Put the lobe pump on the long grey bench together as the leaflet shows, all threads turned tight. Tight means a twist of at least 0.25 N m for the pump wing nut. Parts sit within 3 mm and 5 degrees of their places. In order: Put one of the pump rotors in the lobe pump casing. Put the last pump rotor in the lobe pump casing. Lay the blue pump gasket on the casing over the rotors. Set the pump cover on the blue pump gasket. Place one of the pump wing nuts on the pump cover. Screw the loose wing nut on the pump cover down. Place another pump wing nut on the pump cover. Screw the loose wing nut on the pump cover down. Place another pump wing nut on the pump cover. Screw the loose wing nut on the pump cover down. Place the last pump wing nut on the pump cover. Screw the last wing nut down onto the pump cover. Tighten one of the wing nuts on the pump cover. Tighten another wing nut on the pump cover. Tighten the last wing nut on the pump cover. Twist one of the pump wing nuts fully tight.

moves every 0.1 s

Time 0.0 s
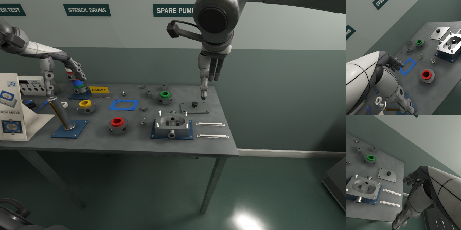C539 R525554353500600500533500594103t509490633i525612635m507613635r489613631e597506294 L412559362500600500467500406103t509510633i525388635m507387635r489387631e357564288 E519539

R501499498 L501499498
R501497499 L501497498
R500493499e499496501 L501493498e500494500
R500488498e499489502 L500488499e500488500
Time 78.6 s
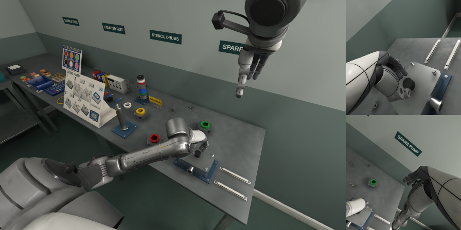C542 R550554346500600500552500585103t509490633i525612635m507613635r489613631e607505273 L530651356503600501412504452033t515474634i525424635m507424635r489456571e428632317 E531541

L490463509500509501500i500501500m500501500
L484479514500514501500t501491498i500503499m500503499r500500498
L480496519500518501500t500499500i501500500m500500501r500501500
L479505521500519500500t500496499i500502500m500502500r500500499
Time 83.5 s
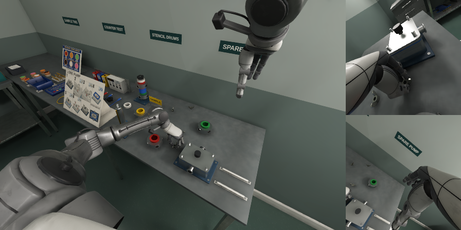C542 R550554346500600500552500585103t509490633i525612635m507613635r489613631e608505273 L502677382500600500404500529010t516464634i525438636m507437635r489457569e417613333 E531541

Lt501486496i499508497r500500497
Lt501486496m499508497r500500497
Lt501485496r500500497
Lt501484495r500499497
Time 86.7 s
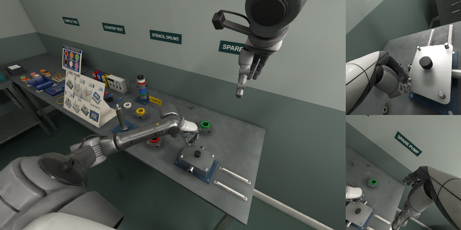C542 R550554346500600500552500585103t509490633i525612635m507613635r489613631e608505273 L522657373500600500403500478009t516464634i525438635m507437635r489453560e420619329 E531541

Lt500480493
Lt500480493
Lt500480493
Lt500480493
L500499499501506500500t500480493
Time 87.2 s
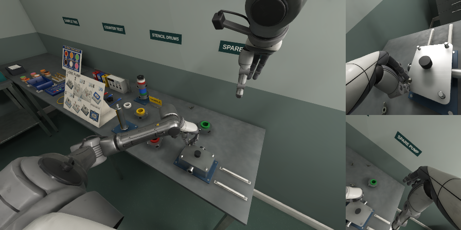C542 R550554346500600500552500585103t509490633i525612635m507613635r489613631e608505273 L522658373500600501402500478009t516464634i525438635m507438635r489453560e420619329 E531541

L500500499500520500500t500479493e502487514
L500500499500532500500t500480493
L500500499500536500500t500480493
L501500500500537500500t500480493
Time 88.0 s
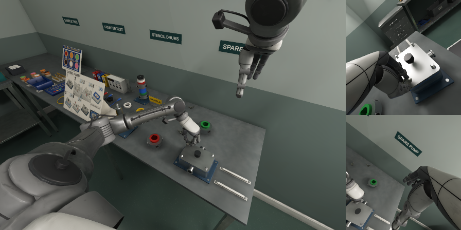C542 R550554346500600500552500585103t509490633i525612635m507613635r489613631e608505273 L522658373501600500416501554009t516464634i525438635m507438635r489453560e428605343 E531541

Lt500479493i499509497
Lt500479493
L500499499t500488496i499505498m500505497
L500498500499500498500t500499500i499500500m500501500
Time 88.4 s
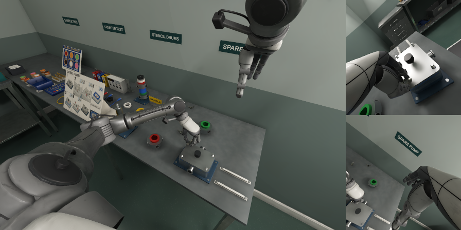C542 R550554346500600500552500585103t509490633i525612635m507613635r489613631e608505273 L522658373501600500416501554010t516464634i526438635m507438635r489453560e429605344 E531541

L500497500496500494500t500501500i499499500m500499500
L499495500493500489500t500501500
L499494499491500485500i499500500
L500494497489500484500t500500499i500499500m500499500
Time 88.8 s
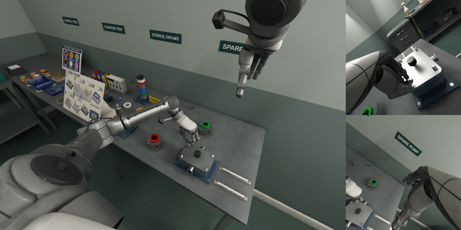C542 R550554346500600500552500585103t509490633i525612635m507613635r489613631e608505272 L522656373518598489418521553015t515468635i525437636m507437635r489453560e426607341 E531541

L502495495490500486500t500503499i500496500m500496500
L504495494494500491500t499505499i500491500m500491500r500502505
L506494493497500495500t499507499i500488500m500488500r500503507
L507494492t499508499i500488500m500488500r500503507
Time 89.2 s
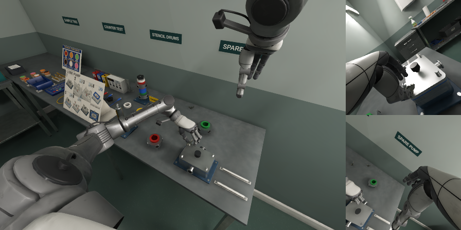C542 R550554345500600500552500585103t509490633i525612635m507613635r489613631e608505272 L524654371530594481421535550034t514479634i525428636m507428635r489455565e426611338 E531541

L506496491t499509499i500488500m500488500r500501506
L505498492t499509499i500489500m500489500
L503499494t498510499i500489500m500489500
L502499497t498511499i500489500m500489500r500500501
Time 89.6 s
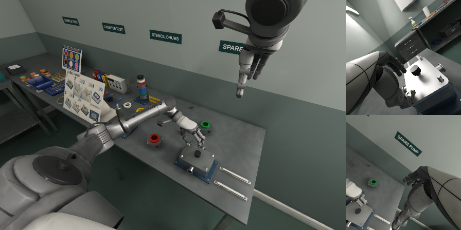C542 R550554346500600500552500585103t509490633i525612635m507613635r489613631e608505273 L526653368530593481421536550066t511494633i525411636m507411635r489456570e426611338 E531541

Lt498512499i500489500m500489500
Lt499506501i500490500m500490500
Lt500499501
hold
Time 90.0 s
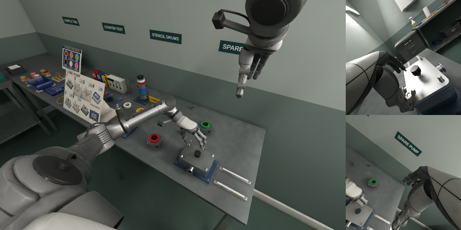C542 R550554346500600500552500585103t509490633i525612635m507613635r489613631e608505273 L526653369530593481421536550084t510501633i525400636m507400635r489456571e426611338 E531541

L501499499
L507499503
L515499507
L521498503
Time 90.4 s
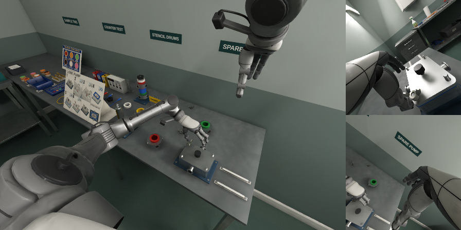C542 R550554346500600500552500585103t509490633i525612635m507613635r489613631e608505273 L530653371530593481421536550083t510499633i525399636m507399635r489456571e430611340 E531541

L522499495
L517499486
L510498478t500498501
L500499476
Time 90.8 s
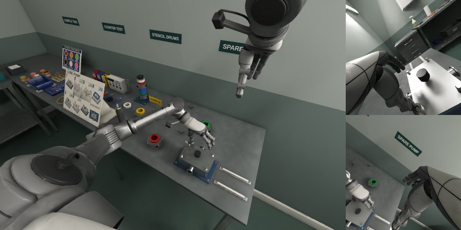C542 R550554345500600500552500585103t509490633i525612635m507613635r489613631e607505272 L536653365530594481421535551086t510502633i525399636m507399635r489456571e433613339 E531541

L492499477
L484500484t501496500
L479500492
L478500503
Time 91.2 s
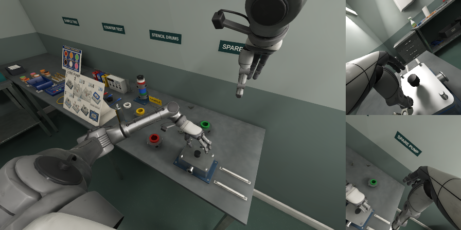C542 R550554346500600500552500585103t509490633i525612635m507613635r489613631e607505273 L530653361530594481421535551078t511494634i525399636m507399635r489456571e426614336 E531541

L481500511
L489500519t499505500
L499500522t499506500
L509500519t499506500
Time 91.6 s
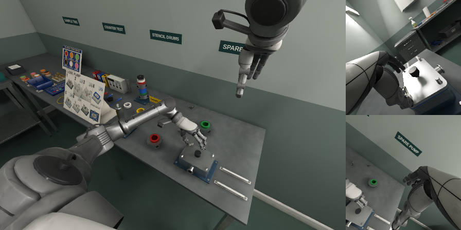C542 R550554346500600500552500585103t509490633i525612635m507613635r489613631e608505273 L526654367530593481421536550080t511496634i525399636m507399635r489456571e426612338 E531541

L517499514t499505499
L522499504
L523498494
L517498485
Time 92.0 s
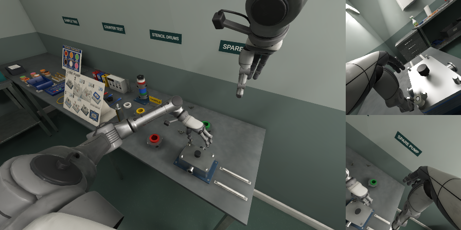C542 R550554346500600500552500585103t509490633i525612635m507613635r489613631e608505272 L535654369530593481421536550087t510503633i525399636m507399635r489456571e434612340 E531541

L510498478t500497500
L500499476
L491499478t501496501
L483500484t501496501
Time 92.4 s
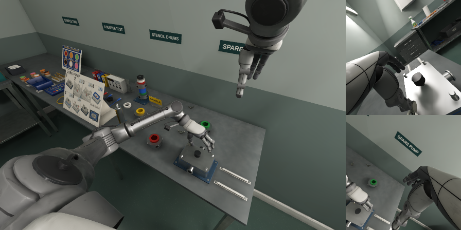C542 R550554345500600500552500585103t509490633i525612635m507613635r489613631e607505272 L534653361530594481422535551083t510499634i525399636m507399635r489456571e430614337 E531541

L478500492
L477501503t500499500
L481501512t500502500
L490500519
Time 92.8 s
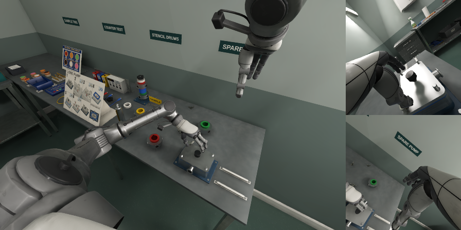C542 R550554346500600500552500585103t509490633i525612635m507613635r489613631e608505273 L526654364530593481421536550078t511494635i525399636m507399635r489456571e424614336 E531541

L500499522t499505499
L510499518t499505499
L518499513t499505499
L522499503t500503499
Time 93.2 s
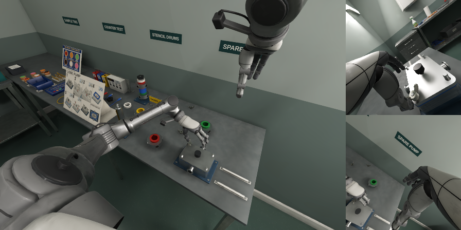C542 R550554346500600500552500585103t509490633i525612635m507613635r489613631e608505273 L531654371530593481421536550085t510501633i525399636m507399635r489456571e431612339 E531541

L522498495t500501500
L514498493t500499500
L506498495t500497500
L501499497t501496501
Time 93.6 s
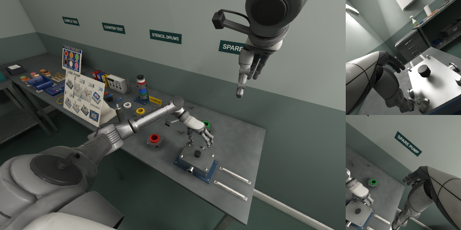C542 R550554346500600500552500585103t509490633i525612635m507613635r489613631e607505272 L535654369530594481421535550087t510503633i525399636m507399635r489456571e434613340 E531541

Lt501496501
Lt501495501
L503499490
L505499481t501494500e497502497
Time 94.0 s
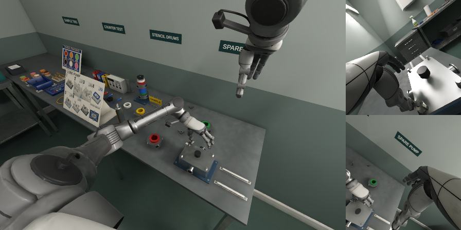C542 R550554345500600500552500585103t509490633i525612635m507613635r489613631e608505272 L536654367530594481421535550085t510501633i525399636m507399635r489456571e434613339 E531541

L499499476t501494501
L491499478t501494501
L483500485
L478500493
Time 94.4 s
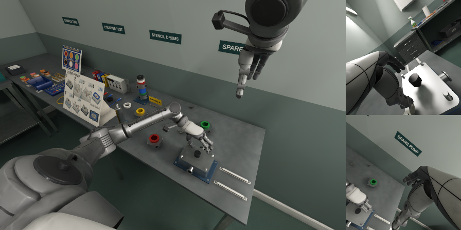C542 R550554345500600500552500585103t509490633i525612635m507613635r489613631e607505273 L532654360530594481421535551078t511494635i525399636m507399635r489456571e428614337 E531541

L478500503
L482501512t500503499
L491500520t499505499
L501499522t499507499
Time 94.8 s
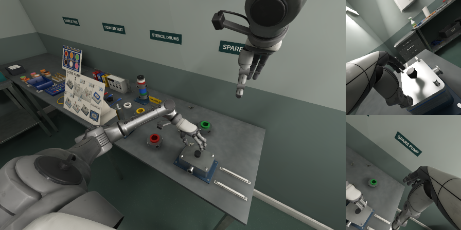C542 R550554346500600500552500585103t509490633i525612635m507613635r489613631e608505273 L526655366530593481421536550078t511494634i525399636m507399635r489456571e425613337 E531541

L511499518t499507499
L518499512t499506499
L522499502t499504500
L522499494
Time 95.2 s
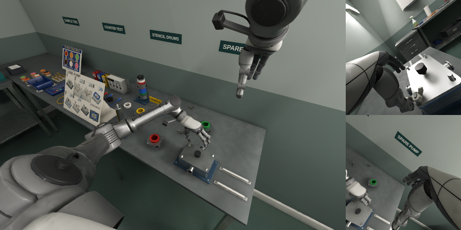C542 R550554346500600500552500585103t509490633i525612635m507613635r489613631e608505272 L533655370530593481421536550087t510503633i525399636m507399635r489456571e432612339 E531541

L517499485
L510498478t501496501
L499499476t501494501
L490500477t501493501
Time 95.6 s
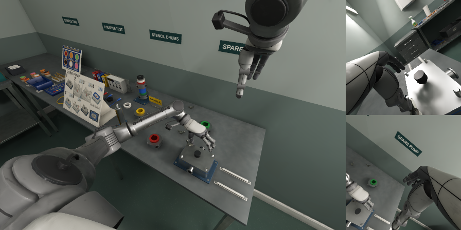C542 R550554345500600500552500585103t509490633i525612635m507613635r489613631e607505272 L536655364530594481421535551087t510503633i525399636m507399635r489456571e432614338 E531541

L482500485t501494500
L477500493t501495500
L478500504t500499500
L482501513t500502500
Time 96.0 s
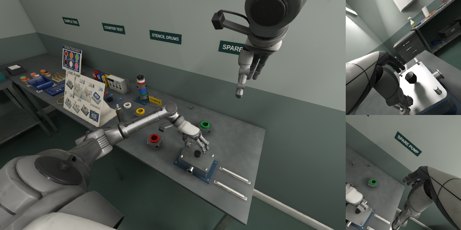C542 R550554346500600500552500585103t509490633i525612635m507613635r489613631e608505273 L528655362530593481421536551077t511493634i525399636m507399635r489456571e425615336 E531541

L491500519t499505500
L500500521t499506499
L511499518t499506499
L518498513t499506499
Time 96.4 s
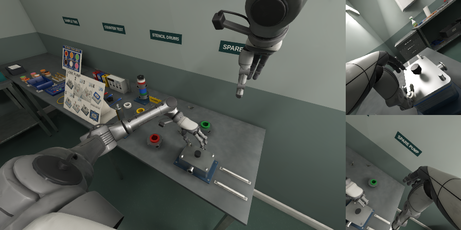C542 R550554346500600500552500585103t509490633i525612635m507613635r489613631e608505273 L529655370530593481421536550083t511499633i525399636m507399635r489456571e429613338 E531541

L519497504
L517496496
L514496492t500497501
L512497491t501494501e507499503
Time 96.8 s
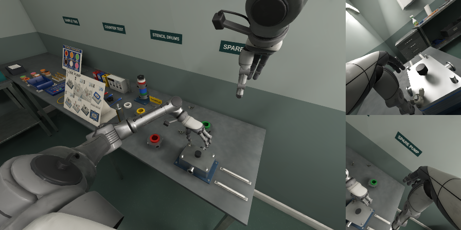C542 R550554345500600500552500585103t509490633i525612635m507613635r489613631e608505272 L534654370529594481421535550093t509509632i525399636m507399635r489456571e434613339 E531541

L510498492t502490501
Lt502486502
Lt503483502
Lt503481502
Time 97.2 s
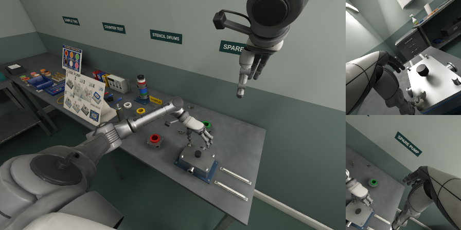C542 R550554345500600500552500585103t509490633i525612635m507613635r489613631e609505272 L535654369529594482420534550094t509510632i525399636m507399635r489456571e434612340 E531541

Lt503479502
L505498495t502488502m500502500
L499497499t501494501i500503499m500505500
L492495504t501495501i500507499m500508500
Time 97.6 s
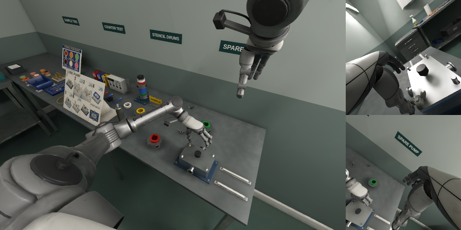C542 R550554345500600500552500585103t509490633i525612635m507613635r489613631e608505272 L533654370530594481421535550088t509507633i525402635m507403635r489456571e433612340 E531541

L492483505t501496501i500509500m500510500
L495472503500500500500i500510500m500510500
L495473505500494502500i500510500m500511500
L494483509499487503500i500510500m500511500
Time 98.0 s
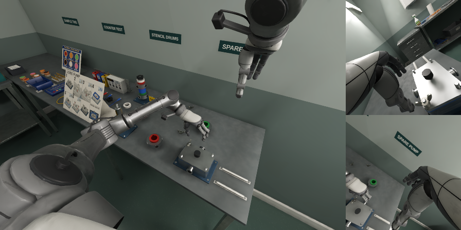C542 R550554346500600500552500585103t509490633i525612635m507613635r489613631e607505273 L530645373529594483417534545072t510504634i525415635m507417635r489456571e429608342 E531541

L493494512499484504500i500511500m500511500
L493500513499483504500i500510500m500505500
L494502513499482504500i500504500m500505500
L494502512499482504500t500498500i500499500m500501500
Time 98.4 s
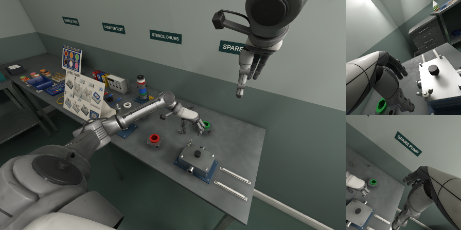C542 R550554346500600500552500585103t509490633i525612635m507613635r489613631e608505273 L527645380527596488407529522062t510504634i525424635m507425635r489456571e423607340 E531541

L493502513500482505500t500492501i500501500m500503499
L493502513500483505500t500499500i500501500m500501500
L493503513500483505500t500498500i500503500
L493502514500482504500t501496499
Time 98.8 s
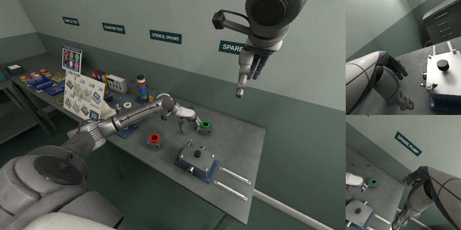C542 R550554346500600500552500585103t509490633i525612635m507613635r489613631e608505273 L525646385523597493403523500058t510500634i525425635m507427635r489456571e419607338 E531541

L494502514500482504500t501491500
L494502513500482504500t502490500
L493503513500482505500t502490500
L493503513500483505500t502490500
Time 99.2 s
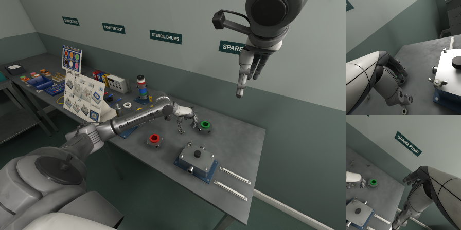C542 R550554346500600500552500585103t509490633i525612635m507613635r489613631e608505273 L521648393517599498406516471044t512487634i525427635m507427635r489456571e418609337 E531541

L494502513500483505500t502489500
L494502513500482505500t502489500
L494503513500482505500t500496500m500501500
L494503514500483505500t500492499i500505499m500504499r500500499
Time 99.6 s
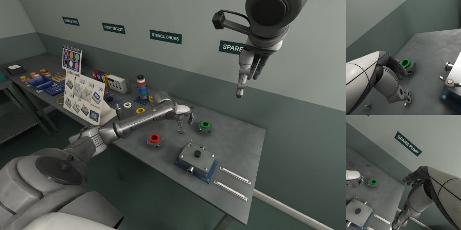C542 R550554346500600500552500585103t509490633i525612635m507613635r489613631e608505273 L518650399510599500415509448033t514477634i525427635m507427635r489456571e420612335 E531541

L494502514499482505500t500500501i501500500m500499500r500500501
L494502514499482505500t500497500i500499500m500498500r500500501
L494503513500483505500t500497500i500499500m500500499
L494503512500484505500t501490498i499504499m500505499r500500497
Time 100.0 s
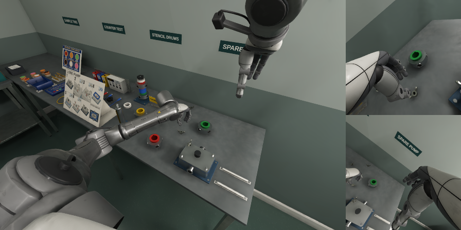C542 R550554346500600500552500585103t509490633i525612635m507613635r489613631e608505273 L515651406504600500431503428028t515472634i526428635m507428634r489456571e425615335 E531541

L495502511500486504500t500499500i500499500m500500501r500500499
L497500508500490503500i500498501r500500501
L498500504500494502500m500497501
Lr500500501
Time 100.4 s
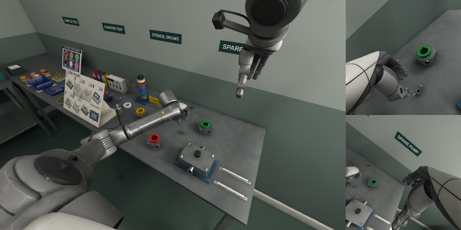C542 R550554346500600500552500585103t509490633i525612635m507613635r489613631e608505273 L513652409500600500441500419029t515472634i525427636m507427636r489456572e428616335 E531541

hold
hold
L500504498500495500500t500497501i500503500m500503500
L500510498500491500500t500496499i500503499m500503499r500500499
L500514498500488500500t500499500i500502500m500502500r500500499
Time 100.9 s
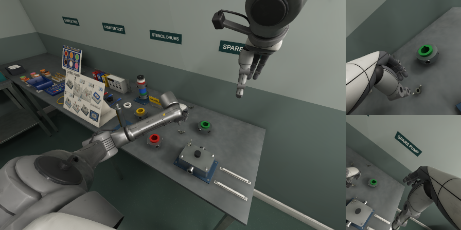C542 R550554346500600500552500585103t509490633i525612635m507613635r489613631e608505273 L513654409501600500447500415025t515470634i525429635m507429635r489456571e430618334 E531541

L500515499501486501500t500499500r499500500
L501520498501486501500r500500501
L501525498500488500500
L500531498500492500500
